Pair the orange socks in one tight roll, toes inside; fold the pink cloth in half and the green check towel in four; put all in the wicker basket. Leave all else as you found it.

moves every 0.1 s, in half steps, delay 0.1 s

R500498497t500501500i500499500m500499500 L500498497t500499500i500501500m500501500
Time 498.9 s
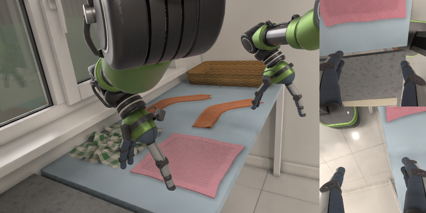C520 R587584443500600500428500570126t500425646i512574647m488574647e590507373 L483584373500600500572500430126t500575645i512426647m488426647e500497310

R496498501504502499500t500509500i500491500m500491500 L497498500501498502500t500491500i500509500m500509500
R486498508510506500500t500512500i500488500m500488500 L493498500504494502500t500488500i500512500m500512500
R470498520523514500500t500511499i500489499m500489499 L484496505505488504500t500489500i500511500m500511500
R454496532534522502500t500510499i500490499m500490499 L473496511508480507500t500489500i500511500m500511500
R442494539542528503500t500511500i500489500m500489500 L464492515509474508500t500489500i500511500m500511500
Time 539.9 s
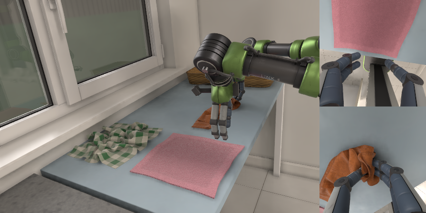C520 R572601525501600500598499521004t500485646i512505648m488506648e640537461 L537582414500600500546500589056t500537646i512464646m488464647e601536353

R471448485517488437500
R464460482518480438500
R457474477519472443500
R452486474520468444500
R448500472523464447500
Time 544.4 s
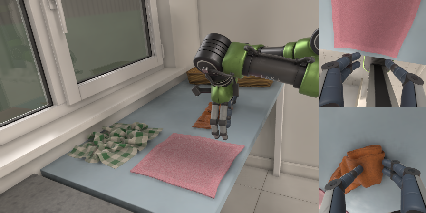C520 R561606522479598492591522534043t500469645i512529646m488529646e638537464 L537582414500600500546500589056t500537646i512464646m488464647e601536353

hold
hold
Rt500505500i500496500m500496500
R500502497
R499502498t500505500i500496500
R498502497t500505500i500496500m500496500
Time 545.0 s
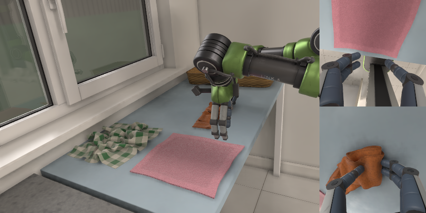C520 R561606522479598493591522534036t500473645i512525646m488526646e638537464 L537582414500600500546500589056t500537646i512464646m488464647e601536353

Rt500505500i500496501m500496501
Rt500505500i500496501
R500502497t500505500i500496500m500496500
Rt500506500i500494500m500495500
R500504497t500506500i500494500m500495500
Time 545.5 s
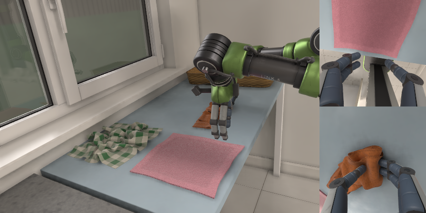C520 R560606522479597493591522534026t500477646i512520647m488520647e638537464 L537582414500600500546500589056t500537646i512464646m488464647e601536353

R500502497t500501499i500495500m500495500
R500504497i500494500m500495500
R500504497i500494500m500495500
R499504496i500494500m500495500
Rt500499500i500493499m500494500
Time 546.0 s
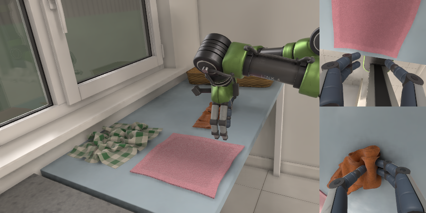C520 R559607522479597493591522534019t500478645i512513647m488514647e638537464 L537582414500600500546500589056t500537646i512464646m488464647e601536353

Ri500493499
R500502497i500493499m500494499
Ri500494499m500494499
R500500497i500494499m500494499
R499492496503500490500t500499500i500494499m500495500
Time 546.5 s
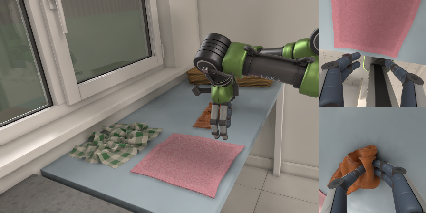C520 R559607521479597493591522534014t500476645i512506647m488507647e638537464 L537582414500600500546500589056t500537646i512464646m488464647e601536353

R497478492507500480500i500494500m500495500
R492456489512500463500m500495500
R487436487520498450500t500504499i500497498m500497498
R482428483525494441500t500514496i500490495m500491495
R479430479530488437500t500523492i500485491m500485492
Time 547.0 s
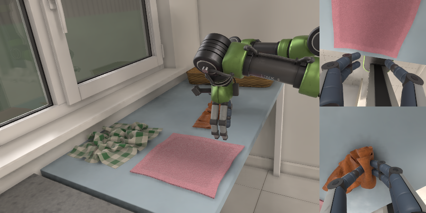C520 R558598520507600503593493537008t500477645i512501646m488502646e634537466 L537582414500600500546500589056t500537646i512464646m488464647e601536353

R475444474531476441500t500523491i500483491m500484492
R471458469532464446500m500484491
R468476464531454449500m500483491
R466488458532450453500i500482490
R463502455534446459500
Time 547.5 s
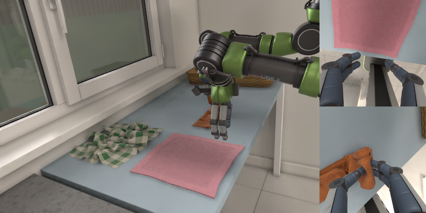C520 R552589514541585533568447551005t500480644i512502647m488503646e620534468 L537582414500600500546500589056t500537646i512464646m488464647e601536353

R465516454533446465500
R467534457530450470500
R472546463525460476500
R481550475516474485500
R488544484508486494500
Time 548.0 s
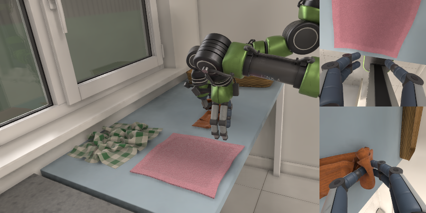C520 R545596506541565564536424554005t500480643i512502647m488503646e612532463 L537582414500600500546500589056t500537646i512464646m488464647e602536353

R495528494
hold
R502502499
hold
R502498499500500500500
hold
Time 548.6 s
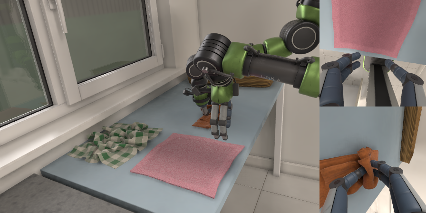C520 R544599505540564565534423554005t500480643i512502647m488503646e611532463 L537582414500600500546500589056t500537646i512464646m488464647e602536353

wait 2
R503500500
hold
Rt500518493i500484491m500484491
R502498499498500501500t500510497i500496496m500496496
R502496499495500504500t500497501i500516500m500515500
R502494499489500506500t500490502i500522500m500523500
R500494497484500509500t500488502i500525500m500525500
R500492497481500512500i500517500m500517500
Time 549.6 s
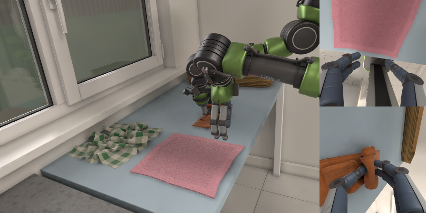C520 R544599505539568563536426557027t500475645i512518647m488519646e612532463 L537582414500600500546500589056t500537646i512464646m488464647e601536353

R499490496478500514500t500497500i500508500m500507500
R498484494470500520500i500502500
R497478492461500525500i500499500
R497470492449500532500
R500462497441498535500
